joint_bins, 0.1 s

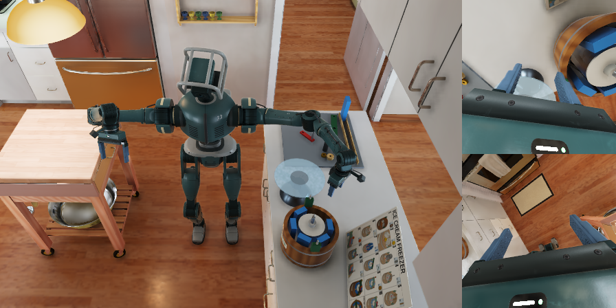R joints 129 77 -84 110 -80 107 -125, 390 -380 372, 42 0 -91, -32 -94 -15, 110. L joints 125 64 -122 54 101 -99 30, 460 589 236, 0 0 -100, 70 -72 0, 64. Torso joints 455. Base. Camera 1431 125 1507, -68 0 -73, 0 100 0

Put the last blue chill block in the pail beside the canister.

128 128 128 128 128 128 128 255 131 136 129 125 122 126 125 147 128 128 128 128
